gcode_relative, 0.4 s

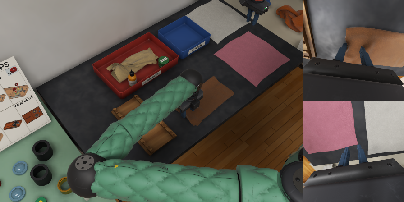R 754 -460 86, -4 0 -100, 100 0 -4, 24. L 584 110 14, 0 -6 -100, 1 -100 6, 41. Base. Camera 106 683 1091, 46 -37 -81, -62 -78 0

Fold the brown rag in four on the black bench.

T2 G91 G1 X0.6 Y-4.5 Z0.1 A-0.3 B0.1 C0.0 S36.1
